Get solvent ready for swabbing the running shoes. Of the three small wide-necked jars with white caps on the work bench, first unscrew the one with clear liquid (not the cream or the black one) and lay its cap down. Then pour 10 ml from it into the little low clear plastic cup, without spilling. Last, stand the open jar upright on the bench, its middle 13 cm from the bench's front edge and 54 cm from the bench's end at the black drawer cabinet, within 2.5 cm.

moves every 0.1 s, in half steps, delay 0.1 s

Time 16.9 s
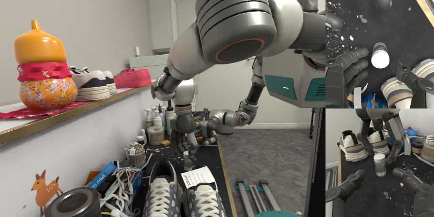C512 R525571413441517421420500559047t500466645i523602629m500531646r477602629e621577515 L513571399500600500548500412042t500531645i523471647m500471647r477471646e526481324

R459526444
R471530459
R478530470
R485528479m500503502
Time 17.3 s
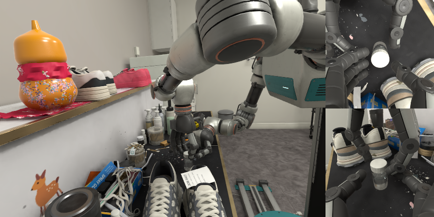C512 R518577403441517421420500560045t500466645i523602629m500529645r477602629e615578506 L513571399500600500548500412041t500531645i523472646m500472647r477471646e526481324

R489518487
R496510495
hold
hold
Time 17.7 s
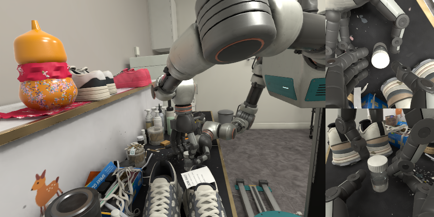C512 R516580402441517421420500560048t500466645i523602629m500532647r477602629e614579504 L514571399500600500548500412041t500531645i523471647m500471647r477471646e526481324

Rm500499500 Li500501500
Rt500505500m500494500 L499504497t500495500i500505500m500505500r500505500
L499506497
Rt500505500m500494500 L500504500i500505500m500505500
Rt500505500m500494500 Lt500495500i500505500m500505500r500505500
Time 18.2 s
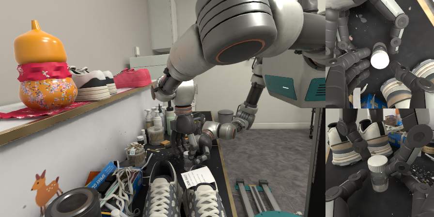C512 R516580402441517421420500560039t500470645i523602629m500527647r477602629e614579504 L513572399500600500548500412033t500527645i523476646m500476647r477475646e526481324

Rt500505500m500494500 Lt500496500i500505500m500505500r500505500
Rt500505500m500494500 Lt500496500i500505500m500505500
Rt500505500m500494500 Lt500496500i500505500m500505500r500505500
Rt500501500m500498500 Lt500501500i500505500m500500499r500504500
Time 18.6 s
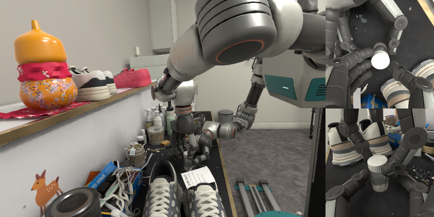C512 R516580402441517421420500560029t500475645i523602629m500521647r477602629e614579504 L513572399500600500548500412027t500523645i523481647m500479647r477480646e526481324

Rt500512496i500498502m500482493r500498502 Lt500501500i500505500r500505500
Rt500524490i500494505m500465481r500494505 Li500500499m500499500r500505500
Rt500533483m500455470 Li500499500r500505500
Rt500532484i500494505m500456471r500494505 Lr500505500
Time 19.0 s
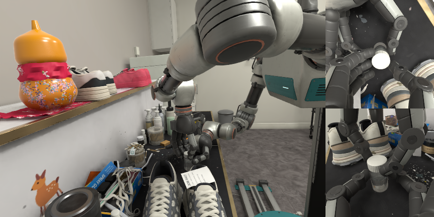C512 R516580402441517421420500560025t500476644i523598633m500519646r477598633e614579504 L513572399500600500548500412029t500525645i523482647m500478647r477486646e526481324

R500500500t500532484i500494505r500494505 Lr500505500
Rt500531485i500494505m500455471r500494505 Lr500505500
Ri500493505r500493505 Lr500505500
L501504498500494500500r500505500
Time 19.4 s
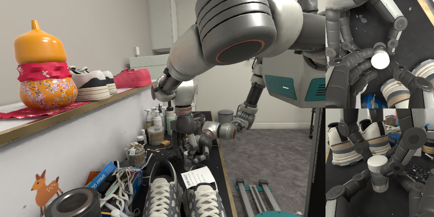C512 R516580402441517421420500560024t500477644i523592638m500519646r477592638e614579504 L513572399500600500548500412029t500525645i523481647m500478647r477491647e526481324

L501510498500486500500r500505500
Ri500498501r500498501 L501508498500476500500t500489497i500507498m500507498r500504498
R500500500i500498501r500498501 L501504498500466500500t500477491i500513496m500513496r500509495e500496500
Ri500497501r500497501 L502502497500458500500t500468484i500518493m500519493r500513492
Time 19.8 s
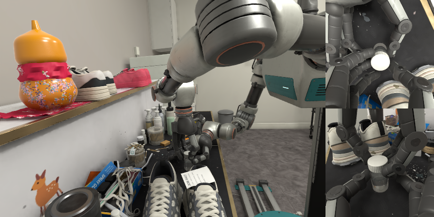C512 R516580402441517421420500560024t500477644i523588641m500519646r477588641e614578504 L514573399500600500562500422024t500521644i523483646m500479646r477497645e526481324

Ri500496502r500497502 L502502497500452500500
Ri500496502r500496502 L502500497500442500500i500519493m500520493r500508496
Ri500495503r500495502 L502500497500430500500t500472486r500503499
Ri500495502r500498501 L504498498500416500500t500474488r500500501e501492503
